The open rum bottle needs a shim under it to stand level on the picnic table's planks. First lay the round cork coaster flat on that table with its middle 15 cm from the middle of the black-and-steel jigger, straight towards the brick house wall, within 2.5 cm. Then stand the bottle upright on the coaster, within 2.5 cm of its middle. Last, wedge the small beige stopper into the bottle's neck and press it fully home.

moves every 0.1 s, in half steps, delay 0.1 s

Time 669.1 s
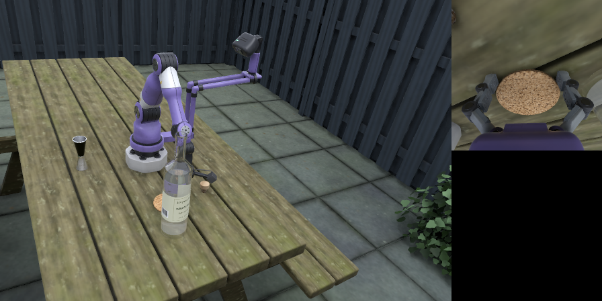C531 R485685469502600500513500401082

R409500517502478496500
R406500509502488496500
R406502503502496496500
R405502497502504498500
R404502491502512498500
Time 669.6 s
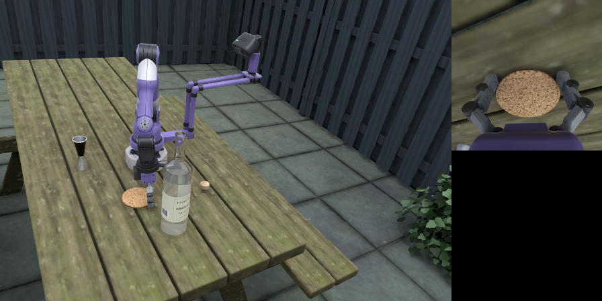C531 R460685472508600502525500403082

R404502489502518500500
R406500487500522500500
R408502489500524500500
R414502490500524502500
R433502494500518502500
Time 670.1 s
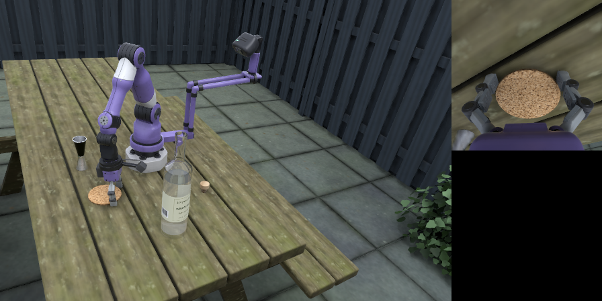C531 R434685469511599501506500400082

R453502497500512502500
R473502497500508502500
hold
R500502500500500502500
hold
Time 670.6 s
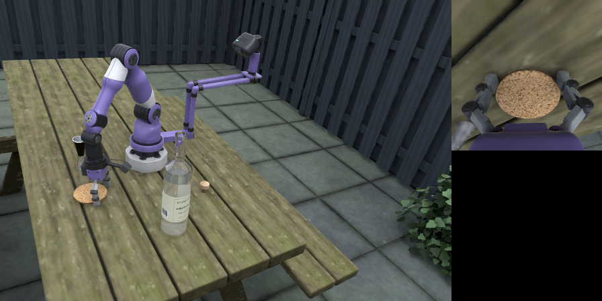C531 R426685468510599500497500400082

R502498500500500500490
R506484499500500500490
R510464497500500500484
R517442490498504502500
R524426479496510502500
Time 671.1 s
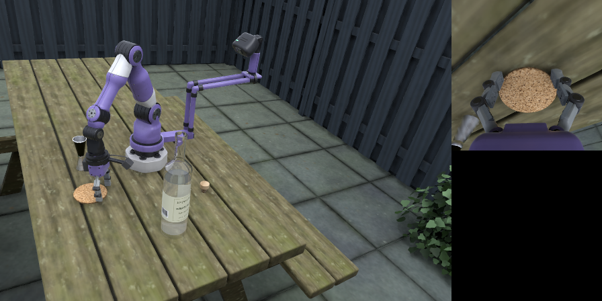C531 R427679468510600499497500400066

R530422460493520505500
R534426444487532506500
R539428437482536504500
R543426441482536500500
R550424448479536496500
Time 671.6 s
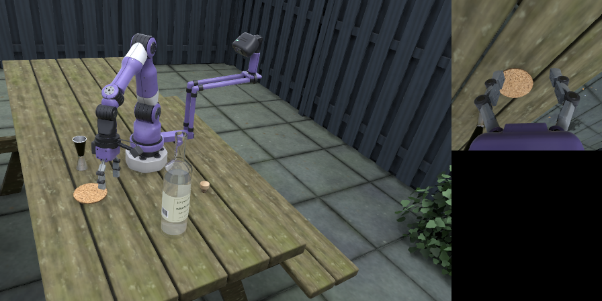C531 R436658455503599487473488405066

R555422455479536492500
R558420463479536488500
R561420469480534486500
R564420478480532482500
R565418486481530478500
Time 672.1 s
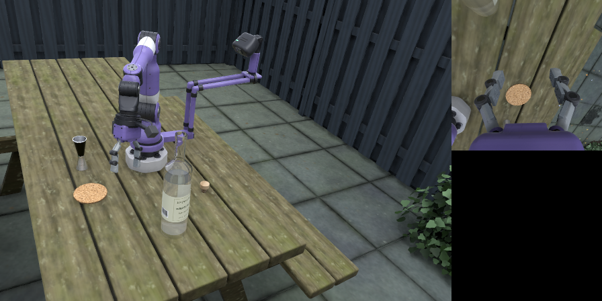C531 R452637445503595467442475423066

R566416494483530474500
R566418500483530472500
R565418508484528470500
R564418517488526467500
R559422521490524467500
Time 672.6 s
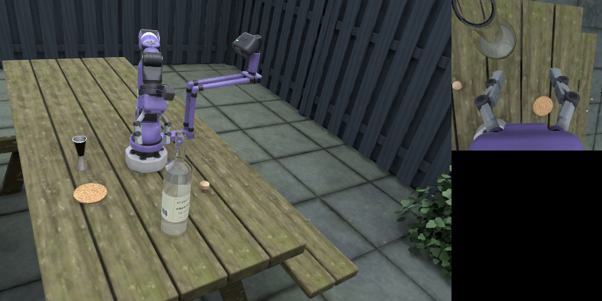C531 R469614446514586451417483446066

R549432522492520469500
R537448522495514474500
R526464517496510482500
R515482508499506490500
hold
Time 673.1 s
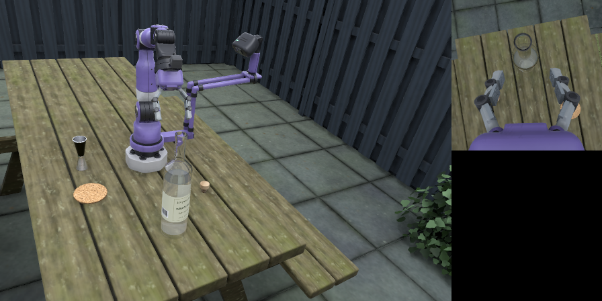C531 R480600451524579443408499461066

R502498500
hold
R502502498500500500490
R505512489
R510524481
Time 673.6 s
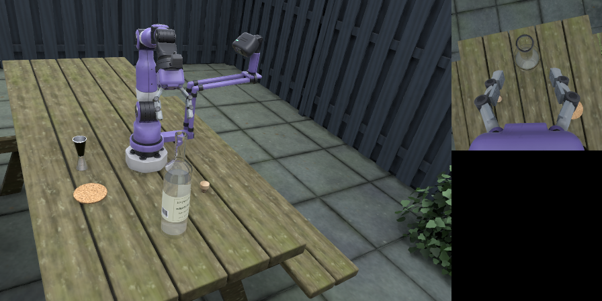C531 R480600451524579444408500461066

R515538470500498500500
R518546462
R516544464
R515536472
R511526477
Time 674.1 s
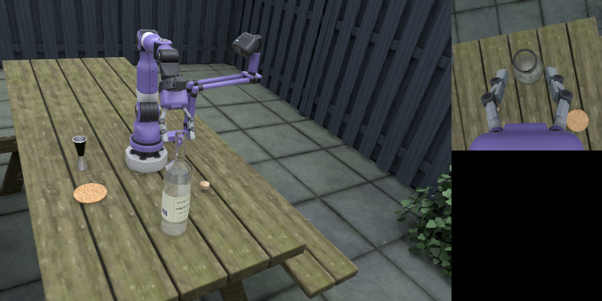C531 R484610442525579444408500460056

R508520481
R505512489
hold
hold
R500500500500500500461
hold
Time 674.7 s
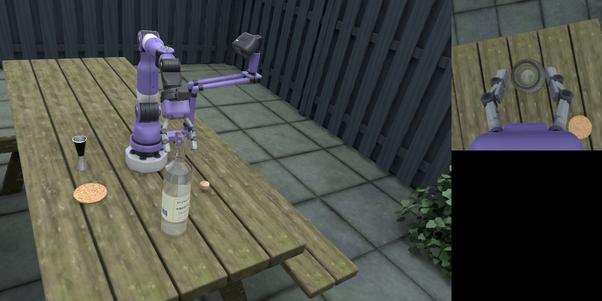C531 R486614439525579444408500460056

hold
hold
hold
R500500500500500500500
hold
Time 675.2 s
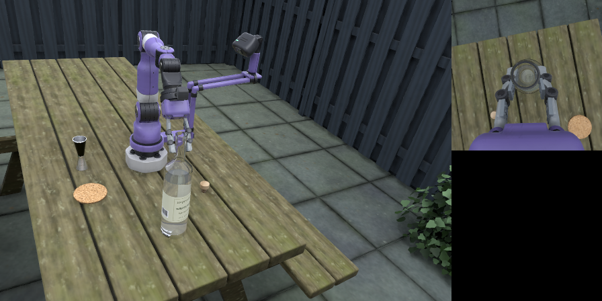C531 R486614439525579444408500460029

R500500500
hold
hold
R500488500
R500478500
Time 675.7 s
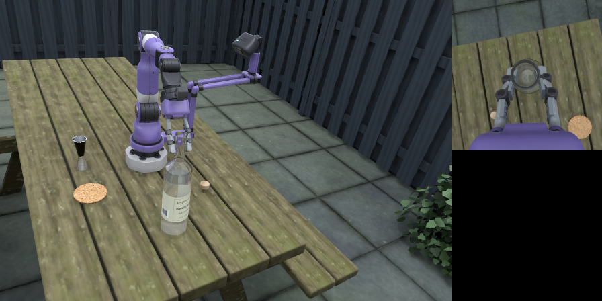C531 R486614439525579444408500460029

R500468500
R500468500
R500472502
hold
hold
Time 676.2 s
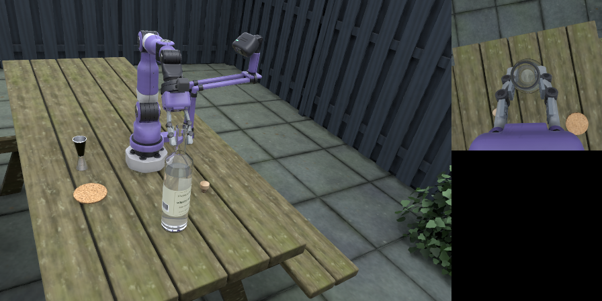C531 R486608439524579444408500460029

hold
R494492501498502500500
R488492501
R478494503498506498500
R468496504500510498500
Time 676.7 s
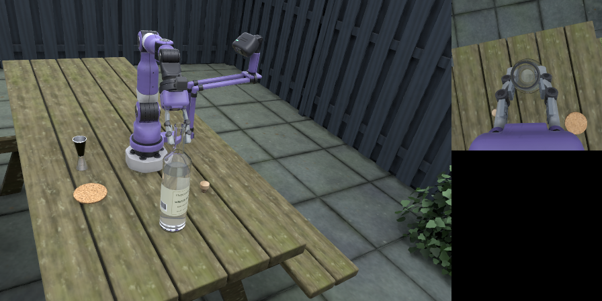C531 R484608439524579443408500461029

R459494507500512500500
R451494508500514502500
R439494511500518500500
R429496514500522500500
R420496519498526500500
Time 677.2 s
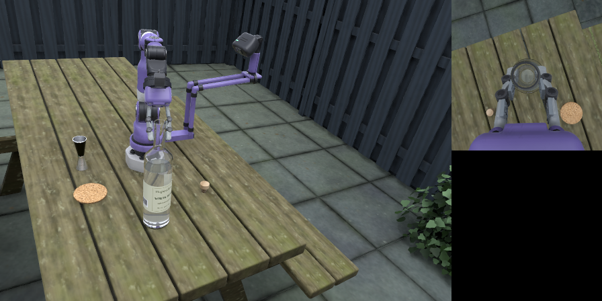C531 R470608441516579441403501475029

R410494527498530500500
R407494533500534500500
R406496539502536500500
R408496543500536500500
R413496546500536500500
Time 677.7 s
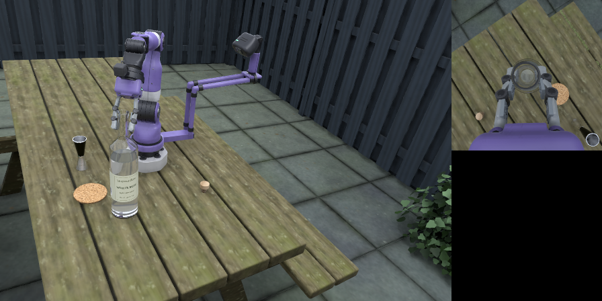C531 R446608449498579439400500504029

R419494550500536500500
R425494551500536500500
R433496548500534500500
R443496545500530500500
R454496540500526500500
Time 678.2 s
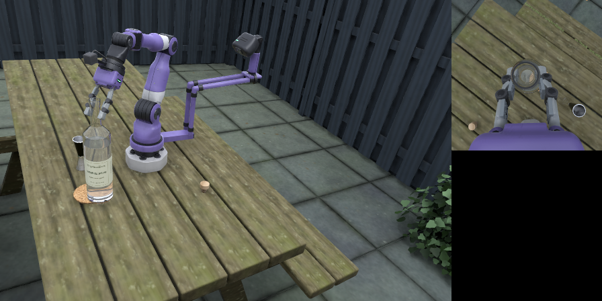C531 R425609462478579443407500535029

R464498534498522500500
R473504527498518500500
R482506518500514500500
R489508511
R495508507500504500500
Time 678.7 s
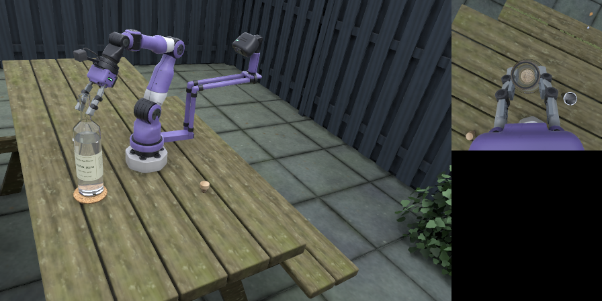C531 R417611469469579447414500551029

R498506504
R502502502
R502500500
hold
hold
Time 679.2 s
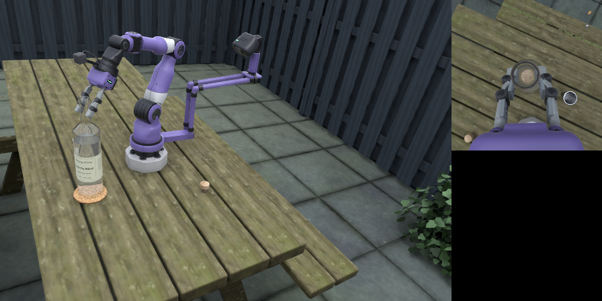C531 R417612470468579448414500552029

R500506500500500498527
hold
hold
hold
hold
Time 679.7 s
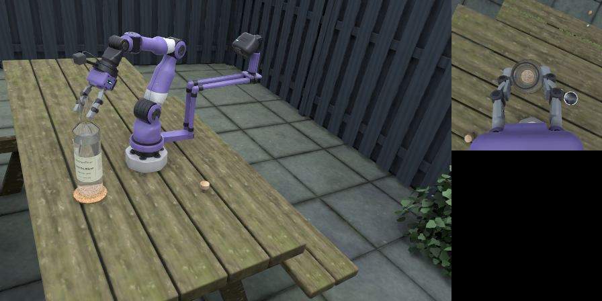C531 R417613470468579447414500552049

hold
hold
hold
R510494517
R520490532
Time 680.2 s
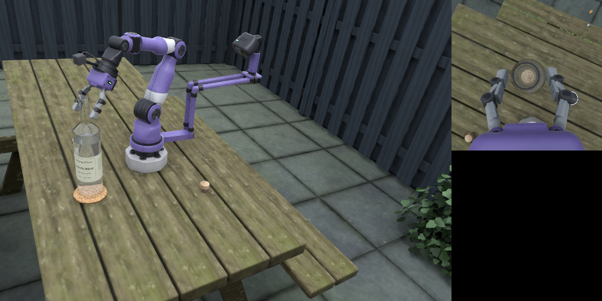C531 R417613470469579447414501552056

R522492532
R519494526
R517496522
R516496520
R516496520500498498500
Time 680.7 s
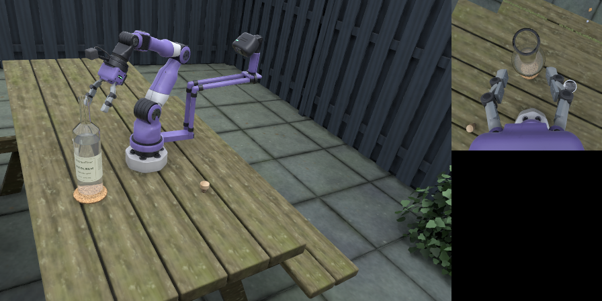C531 R422611478469579447414501552056

R518498520
R530510502503494490500
R548524478506490479500
R559530467507488477500
R559530469508488479500
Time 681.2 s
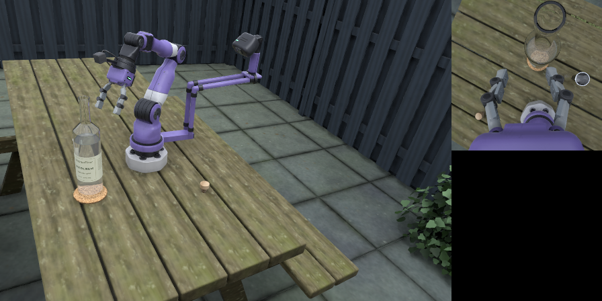C531 R431614478479583448412508547056

R557528475508490481500
R556526477508492483500
R564530478512490482500
R584540480516490480500
R599546484520490480500
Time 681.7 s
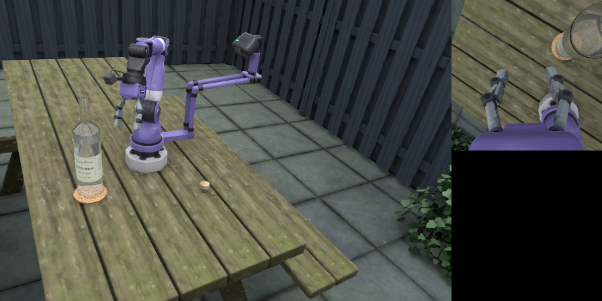C531 R447622471498590455411518541056

R604550494522492483500
R603552502523496487500
R600552510523500493500
R597554519522504497500
R594558525519506504500
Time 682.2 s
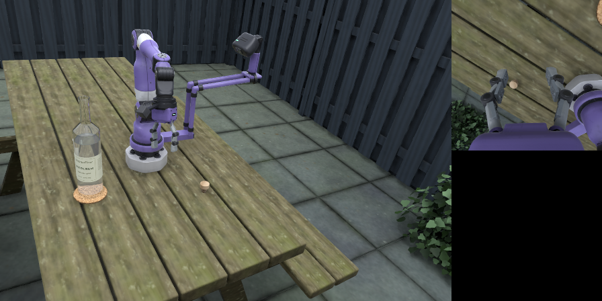C531 R474636472508597475412518543056

R588560530513508509500
R583562539507508511500
R576562544504510514500
R566560547500508514500
R552552546495506511500
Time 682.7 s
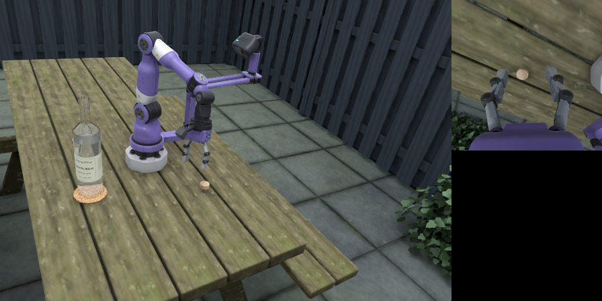C531 R497653482494598483415503552056

R537540538495504509500
R523526525495502505500
R509512511
R502504504
R502500500
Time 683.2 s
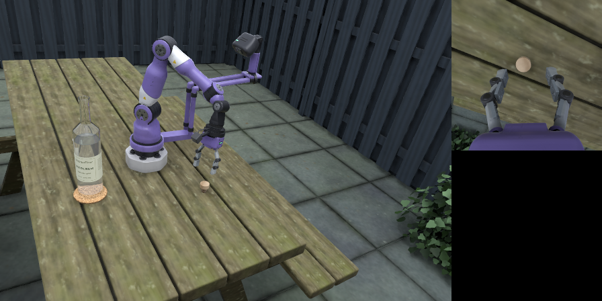C531 R503660489487597479416500554056

hold
R502508500502500500492
R504526500
R506542499
R508552499
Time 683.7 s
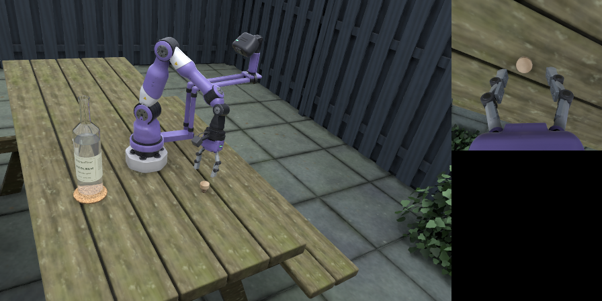C531 R504664489487597480416500554056

R508550499
R504542500
R500528502
R500514500
hold
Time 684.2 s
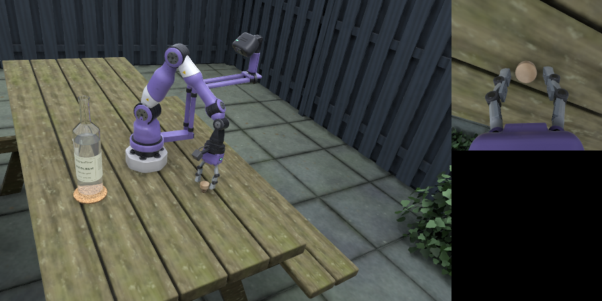C531 R505675489487597480416500554048

hold
R500498500500500500474
hold
hold
hold
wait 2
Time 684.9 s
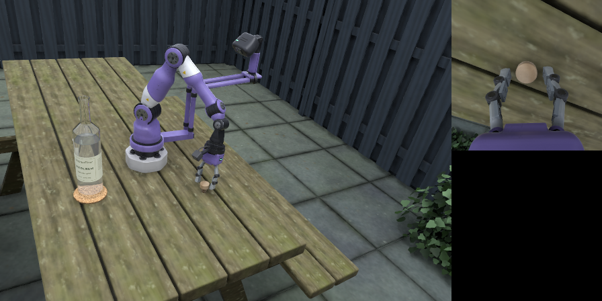C531 R506675489487597480416500554043

hold
hold
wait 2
R500482500
R500464500
R500460500500502500490
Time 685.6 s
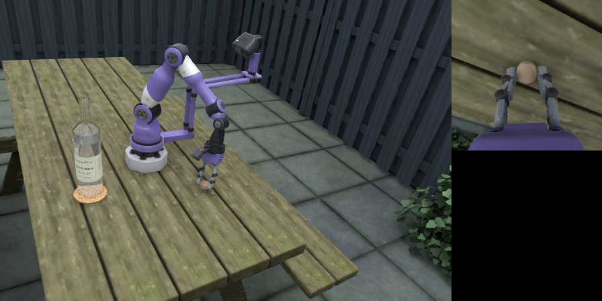C531 R506674489487597480416500554030

R500466500
R500480500
R500494500
hold
hold
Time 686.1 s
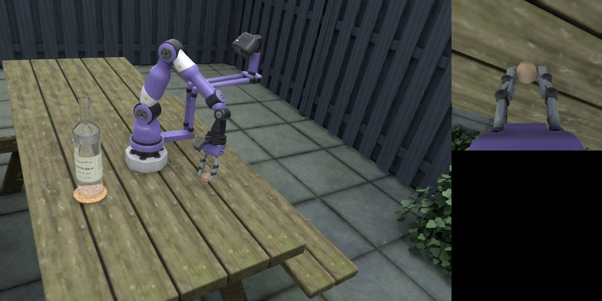C531 R506667489487597480416500555030

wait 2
R501486488504500500500
R501468474508500497500
R497450460511502495500
R490436451511500493500
R481428444511498491500
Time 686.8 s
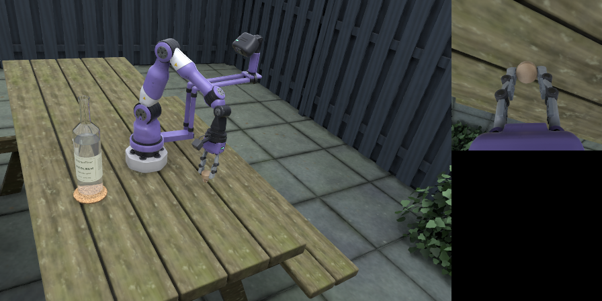C531 R505660483489598486417499555030

R475424443509498491500
R465422446505498493500
R458422451503496494500
R450422455501494494500
R443424460499494494500
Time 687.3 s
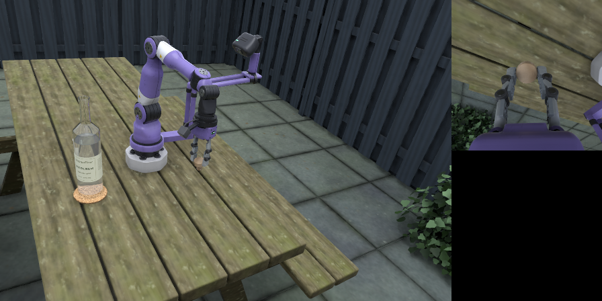C531 R497639469499600494415502553030

R436428467497496494500
R430430472498496496500
R427434478496496500500
R422436487494496501500
R417440494494496501500
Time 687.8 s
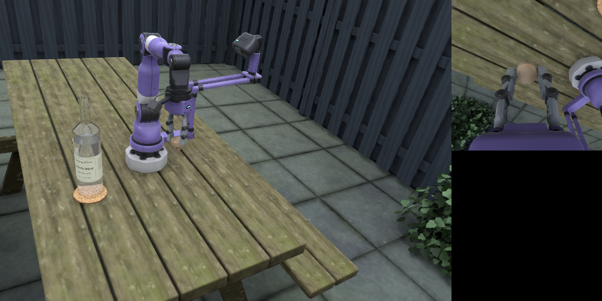C531 R479618460504600492413507549030

R411444500494496503500
R408448507495498505500
R407450515493498507500
R408452523493500509500
R409458529493502509500
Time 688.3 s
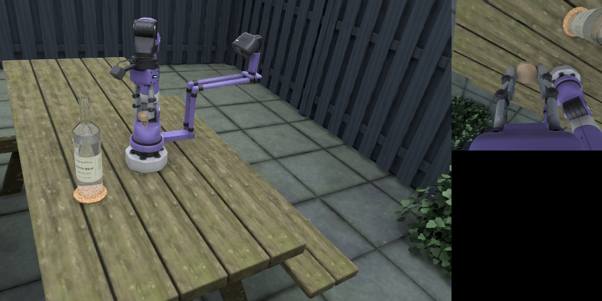C531 R456602461503599486411509545030

R408466537495504511500
R408470543495508513500
R411472549496508515500
R415472548498508514500
R426472519499506512500
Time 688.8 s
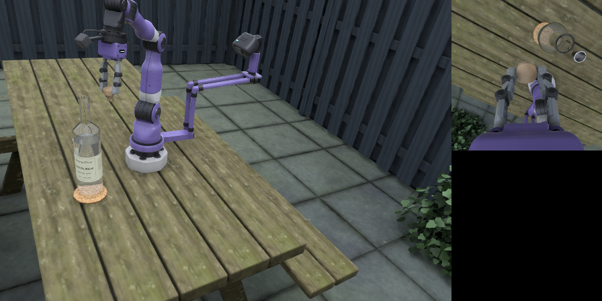C531 R432593472494598480413505549030

R438476485501504508500
R454484469
R472492467
R486498480
R495500493
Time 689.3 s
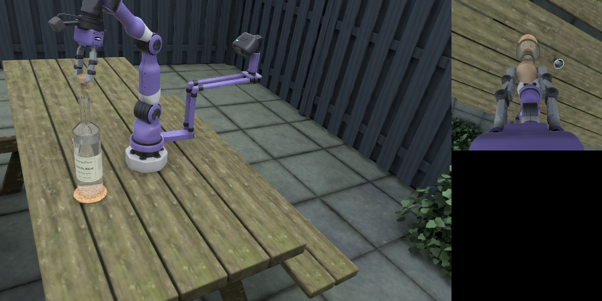C531 R417587470488597480414500552030

hold
hold
R502516502500502502500
R503532506
R503534506
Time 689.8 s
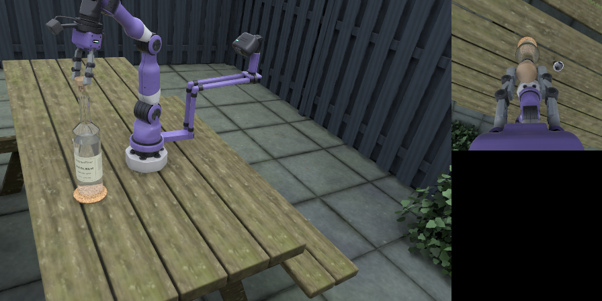C531 R417589469487597480415499552030

R500528504
R500524502
R500522500
R500520500
R500518500
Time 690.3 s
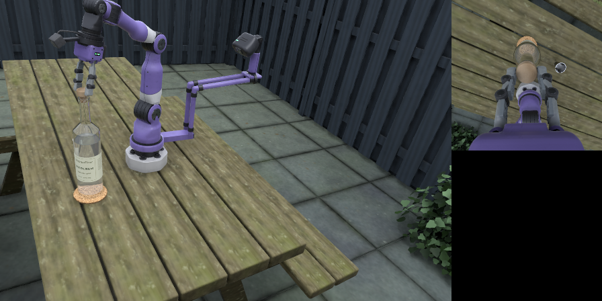C531 R417597470487597480415500552030

R500516500
R500514500
hold
hold
R500512500
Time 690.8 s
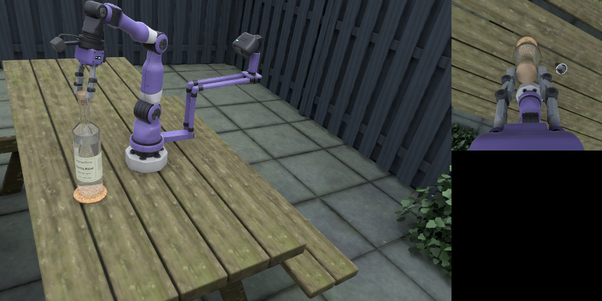C531 R417599470487597479415500552030

hold
hold
R500506498
R500502498
R500498500
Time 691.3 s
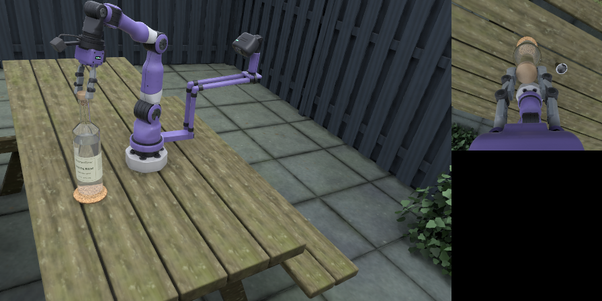C531 R417599470487597479415500552030

R500496500
R500494500
hold
hold
R500498500498500500518
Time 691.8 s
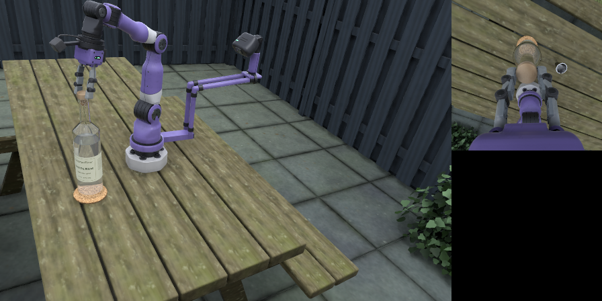C531 R417599470487597480415500552030

R500500500498500500526
R500500500500500500500
hold
hold
hold
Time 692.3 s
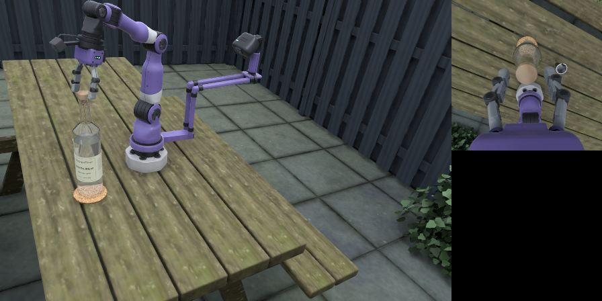C531 R417599470487597479415500552056

hold
R500498502
R505484507
R510470517
R517464528
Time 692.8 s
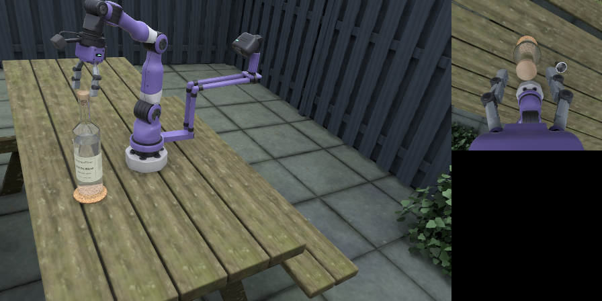C531 R418596471487597479415500552056

R523462538
R530468549
R535478556
R532486549
R522492534
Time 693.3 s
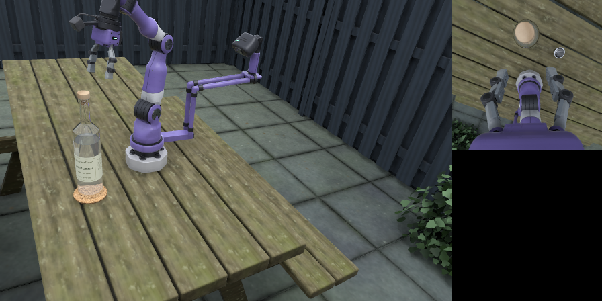C531 R425588483487597479415500552056

R512496519
hold
hold
hold
hold
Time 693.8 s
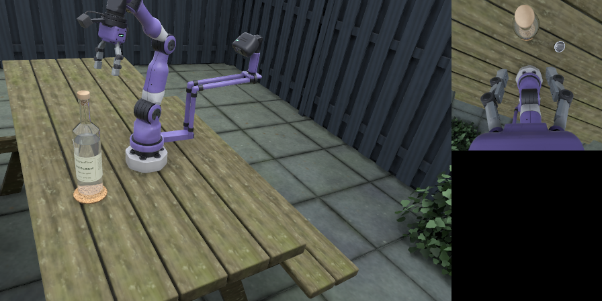C531 R427587487487597479415500552056

hold
hold
hold
hold
hold
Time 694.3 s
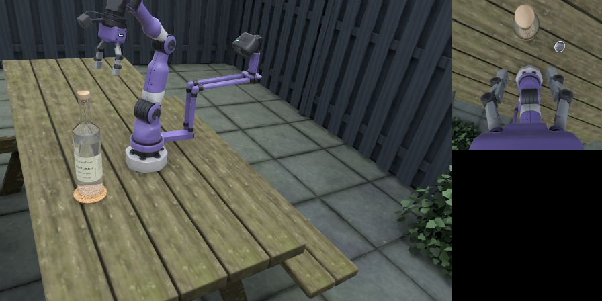C531 R427587487487597479415500552056

done
